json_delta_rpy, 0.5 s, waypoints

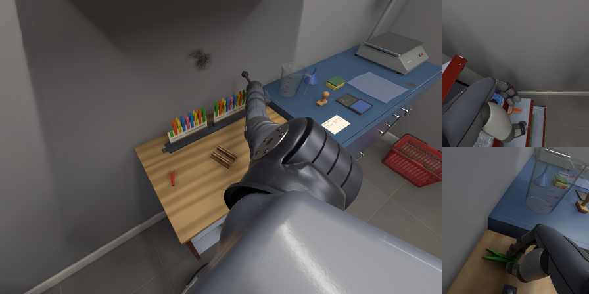R 356 -858 18, 33 -18 -93, -47 -88 0, 9, tips 15 33 125, 25 55 127, 6 57 125, -10 40 66, -21 39 59. L 551 350 211, 0 0 -100, -98 -19 0, 36, tips 15 -21 124, 24 -72 125, 6 -73 125, -10 -40 66, -21 -39 60. Base. Head -58 52. Camera 90 -64 664, 33 -53 -79, -85 -53 0

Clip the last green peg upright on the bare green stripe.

{"right": {"position": {"x": -20.6, "y": 49.0, "z": 34.9}, "rotation": {"roll": 0.2, "pitch": 0.0, "yaw": -1.0}, "grip": 0.00, "thumb": {"thumb_x": 1.2, "thumb_y": 13.5, "thumb_z": -3.9}, "index": {"index_x": -2.8, "index_y": -9.2, "index_z": -3.4}, "middle": {"middle_x": 0.2, "middle_y": -5.3, "middle_z": -3.1}, "ring": {"ring_x": 0.0, "ring_y": 0.0, "ring_z": -3.0}, "little": {"little_x": 0.9, "little_y": 1.2, "little_z": -3.2}}, "left": {"position": {"x": 0.2, "y": -0.3, "z": 0.0}, "thumb": {"thumb_x": 0.0, "thumb_y": 0.5, "thumb_z": 0.0}, "index": {"index_x": 0.0, "index_y": 0.1, "index_z": -0.1}, "middle": {"middle_x": 0.0, "middle_y": -0.1, "middle_z": 0.0}, "ring": {"ring_x": -0.1, "ring_y": -0.1, "ring_z": -0.4}, "little": {"little_x": 0.3, "little_y": 0.0, "little_z": 0.0}}}
